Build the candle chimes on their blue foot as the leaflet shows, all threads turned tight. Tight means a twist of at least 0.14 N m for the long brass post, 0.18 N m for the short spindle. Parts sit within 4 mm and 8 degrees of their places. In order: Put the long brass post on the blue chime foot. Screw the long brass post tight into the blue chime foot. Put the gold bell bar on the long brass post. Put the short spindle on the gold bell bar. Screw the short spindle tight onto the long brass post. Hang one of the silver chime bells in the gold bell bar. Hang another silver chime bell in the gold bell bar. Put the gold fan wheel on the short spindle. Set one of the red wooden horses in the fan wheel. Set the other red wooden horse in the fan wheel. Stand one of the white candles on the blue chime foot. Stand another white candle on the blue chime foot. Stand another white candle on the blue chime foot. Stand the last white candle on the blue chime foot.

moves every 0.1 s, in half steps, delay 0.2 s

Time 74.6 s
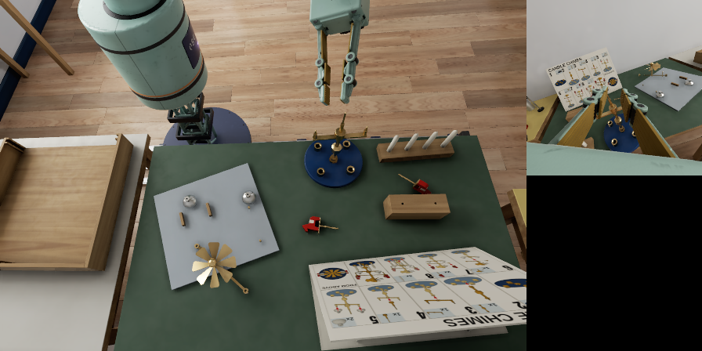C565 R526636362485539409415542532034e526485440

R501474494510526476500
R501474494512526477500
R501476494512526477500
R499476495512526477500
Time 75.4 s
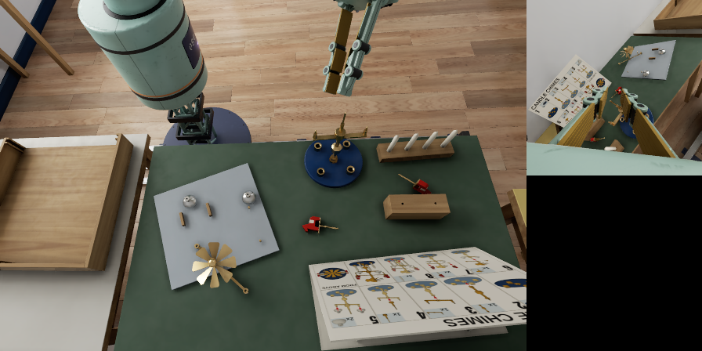C565 R526625359469561427454558568034e506465431

R501476494511526478500
R503478495510526480500
R501482494509522482500
R500486496508518484500
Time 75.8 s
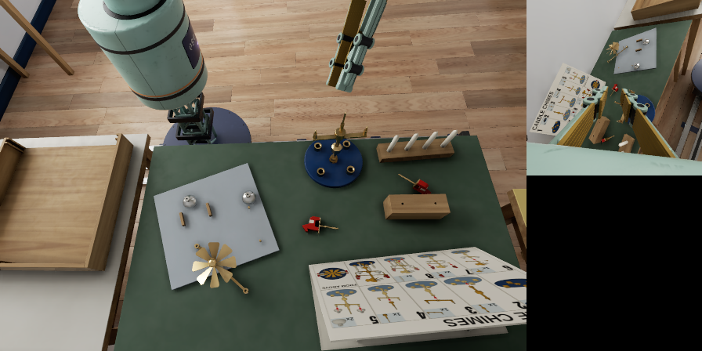C565 R527620358467572439479558579034e497458426

R500492496509518485500
R501502494510520483500
R502512492511522481500
R502516492513524480500
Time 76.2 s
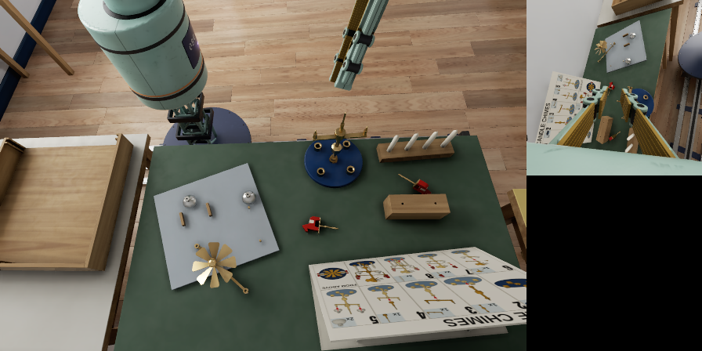C565 R527618357468580449498554584034e490454422

R502518492513524480500
R502520492511522481500
R503518495511518486500
R501518494510518487500
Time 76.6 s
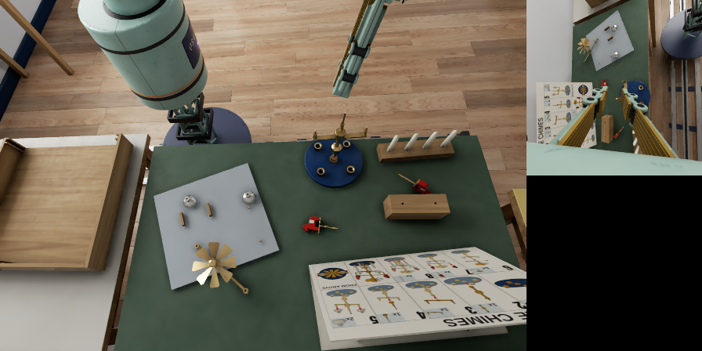C565 R528622356472588461521545587034e487453416

R501522494509522485500
R502528492510526483500
R504530490511528481500
R505530489513528480500
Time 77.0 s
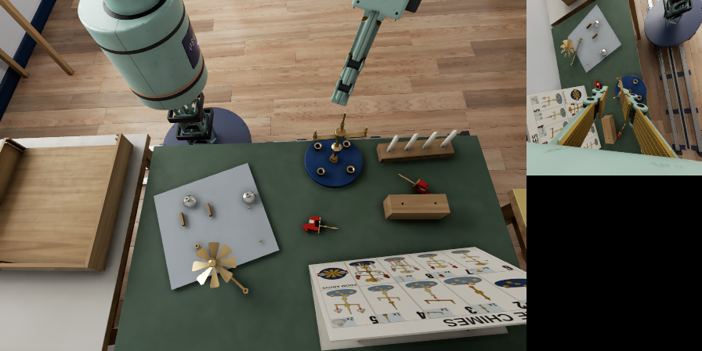C565 R528627354475593472540536585034e485454409

R502528489511530478500
R502530489510530480500
R504530490511530481500
R504530490511530481500
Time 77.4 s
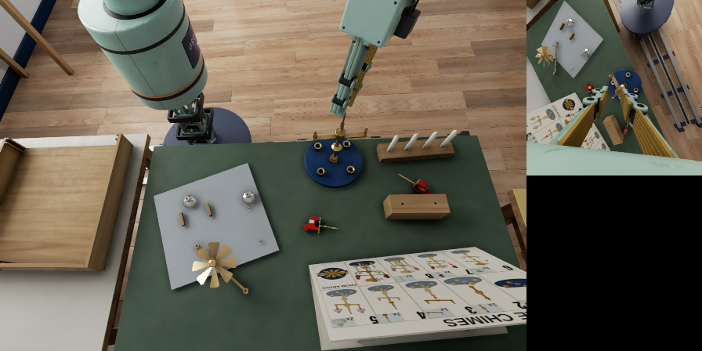C565 R529634352484597484562522575034e483456401

R504532490511530481500
R504532490510530483500
R502536489511528486500
R501540494510524487500
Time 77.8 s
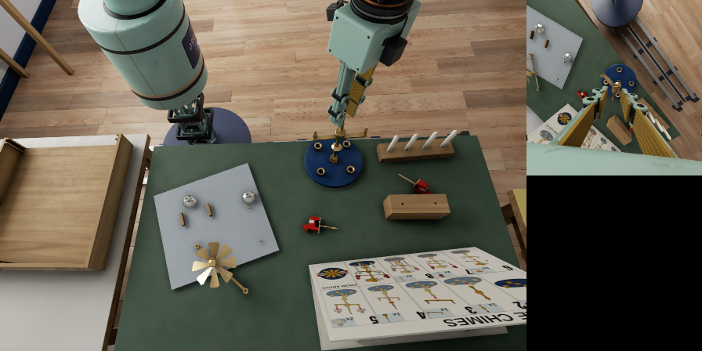C565 R530641350494600495580508559034e481459393

R500542496505514491500
R500536500502504497500
R499520502
R500506500
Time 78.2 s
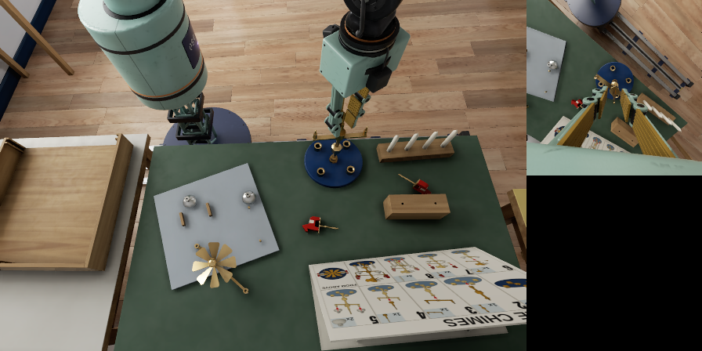C565 R530649349499600500587501550034e483463386

R500498500
hold
R500502500
R500512500
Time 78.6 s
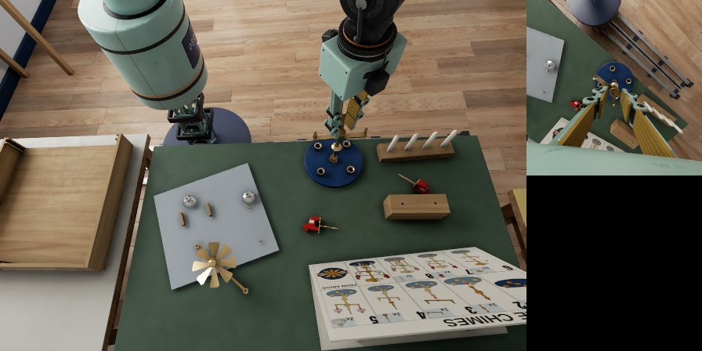C565 R530650349500600500587500550034e483464386

R500522500
R501526498
R500522500499500497500
R500514500
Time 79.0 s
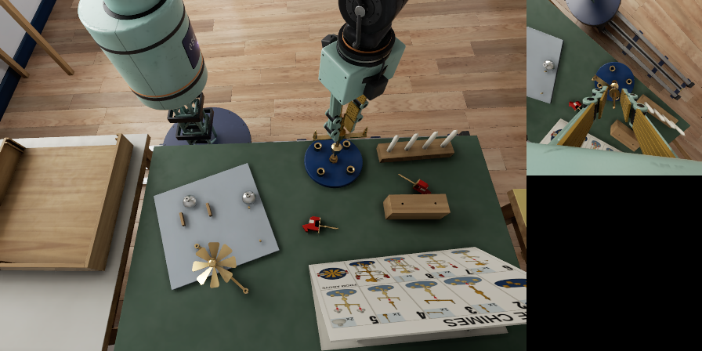C565 R530654349499600500587501550034e486466384

hold
hold
R500500500500500500479
R500500500
hold
